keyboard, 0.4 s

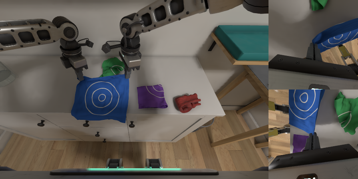R -32 370 346, -13 99 -6, -38 0 92, 2. L -250 383 344, -12 98 -12, 70 0 -72, 2. Base. Head 0 54. Camera 1287, 0 81 58, 100 0 0

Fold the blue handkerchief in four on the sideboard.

R> d1 f5 w32 q1 x2 L> d1 f5 w29 x2
